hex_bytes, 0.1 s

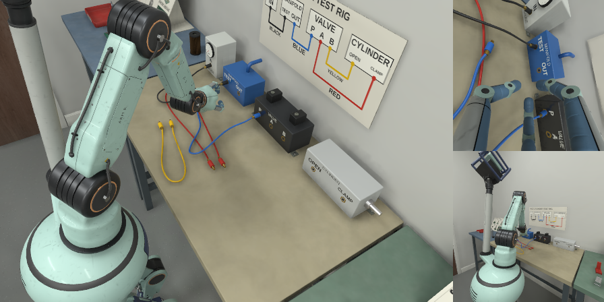R -22 812 1029, 34 55 76, 90 -42 -10, 30, tips 0 -23 146, 20 12 146, -19 12 146. Base. Camera 924, 2 73 68, 100 -2 0

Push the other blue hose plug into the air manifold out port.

82E76C82B8BB82078CCA7800800800800800800800800800800800800
